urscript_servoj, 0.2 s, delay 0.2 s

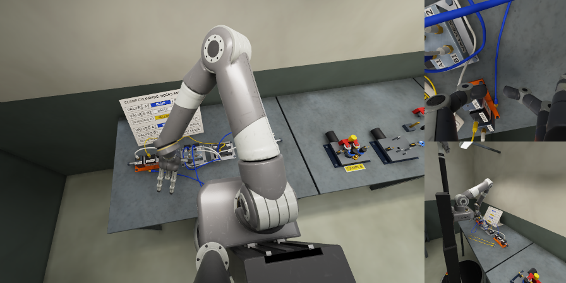R joints -6 58 43 127 -102 35 -48, 337 316 104, 2 11 -99, -95 30 2, 27, tips 0 -27 158, 30 122 159, 0 24 160, -30 125 157. Torso joints 982. Base. Head -7 62. Camera 4 148 982, 47 -6 -88, -13 -99 0
servoj([-0.1055, 1.0089, 0.7422, 2.2215, -1.7778, 0.6046, -0.8406])
rq_move(209)
set_thumb([0.000, -0.027, 0.158])
set_index([0.030, 0.122, 0.159])
set_middle([0.000, 0.024, 0.160])
set_ring([-0.030, 0.125, 0.157])
set_torso([0.982])
set_base([0.000, 0.000, 0.0000])
set_head([-0.1275, 1.0820])

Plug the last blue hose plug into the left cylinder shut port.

servoj([-0.1632, 1.1268, 0.6382, 2.1856, -2.0836, 0.5491, -0.6001])
rq_move(210)
set_thumb([0.000, -0.026, 0.158])
set_index([0.030, 0.125, 0.157])
set_middle([0.000, 0.025, 0.160])
set_ring([-0.030, 0.124, 0.157])
set_torso([0.980])
set_head([-0.1302, 1.0812])
